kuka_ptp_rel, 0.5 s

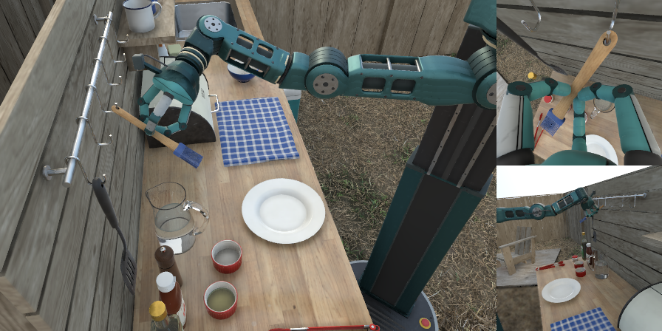R joints 62 81 32 71 -82 87, 561 -530 487, 66 -18 -73, -68 -54 -48, 8, tips 0 -23 137, 6 3 136, -7 4 135. Torso joints 845. Camera 932 1 996, -57 -43 -70, -59 80 -1

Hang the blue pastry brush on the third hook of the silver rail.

PTP_REL {A1 1.12, A2 -6.39, A3 2.95, A4 5.41, A5 1.13, A6 -22.21}
GRIP(0.0)
